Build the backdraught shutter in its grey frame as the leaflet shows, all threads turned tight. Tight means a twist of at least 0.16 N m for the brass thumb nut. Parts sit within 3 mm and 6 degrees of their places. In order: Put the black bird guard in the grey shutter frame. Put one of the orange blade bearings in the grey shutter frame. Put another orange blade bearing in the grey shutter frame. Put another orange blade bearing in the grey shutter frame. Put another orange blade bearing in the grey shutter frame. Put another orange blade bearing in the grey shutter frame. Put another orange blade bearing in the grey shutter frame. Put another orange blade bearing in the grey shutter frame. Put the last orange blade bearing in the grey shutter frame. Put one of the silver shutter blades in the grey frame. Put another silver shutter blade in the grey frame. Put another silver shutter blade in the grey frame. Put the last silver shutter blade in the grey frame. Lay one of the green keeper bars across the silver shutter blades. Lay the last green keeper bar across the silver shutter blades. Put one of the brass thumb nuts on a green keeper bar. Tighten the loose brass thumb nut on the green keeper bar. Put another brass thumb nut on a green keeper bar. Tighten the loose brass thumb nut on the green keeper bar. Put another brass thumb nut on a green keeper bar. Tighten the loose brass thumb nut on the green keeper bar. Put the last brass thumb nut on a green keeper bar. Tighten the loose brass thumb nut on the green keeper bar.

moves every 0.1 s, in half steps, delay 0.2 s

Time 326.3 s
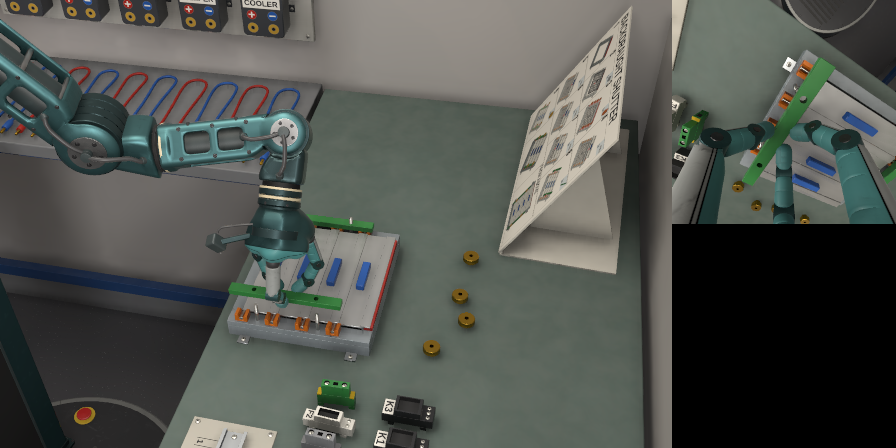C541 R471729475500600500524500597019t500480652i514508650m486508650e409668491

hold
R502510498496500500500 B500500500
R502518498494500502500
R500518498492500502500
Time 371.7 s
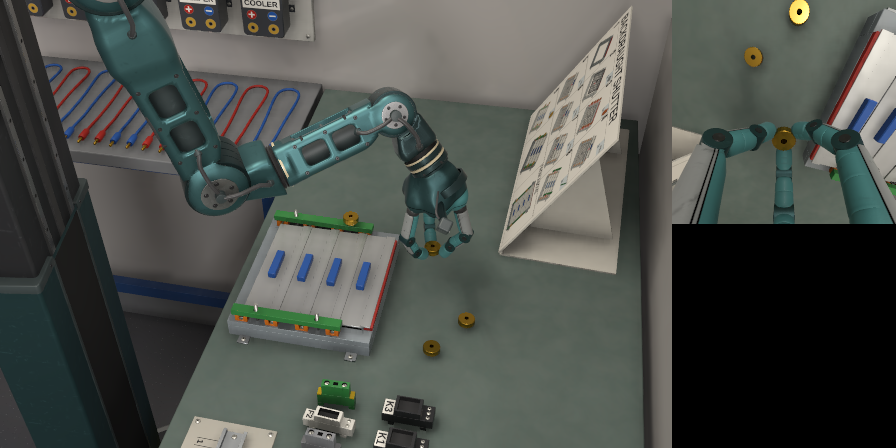C541 R526729497500600500409501541020t500482651i516509652m484509651e448683485

R457496528500462500500
R457496528500464500500
R457496528502464501500
R460496525501464503500
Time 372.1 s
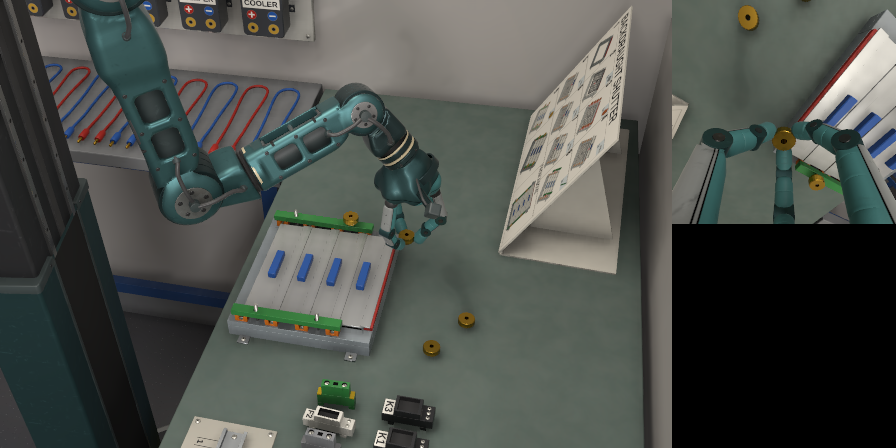C541 R517729503501600500401501514020t500482651i516509652m484509651e439685483

R466498521499470502500
R476498515500478500500
R486500510502486501500
R494498504
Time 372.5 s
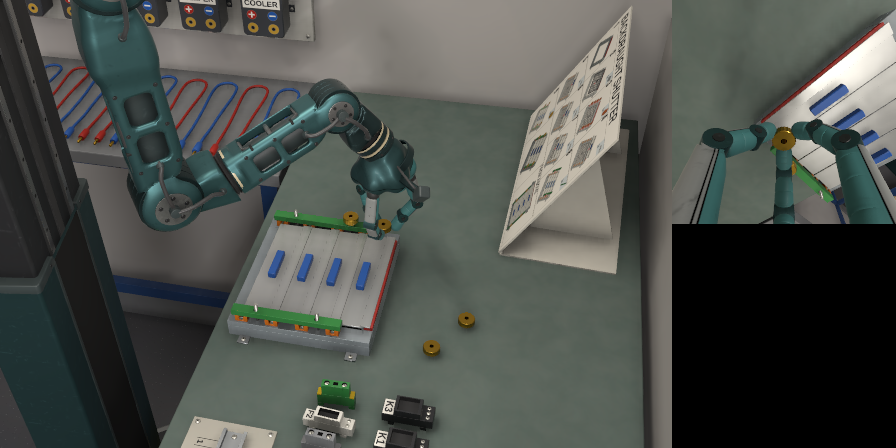C541 R508728509500600500401500488020t500482651i516509652m484509651e432686481

hold
R500500500
hold
B496500505
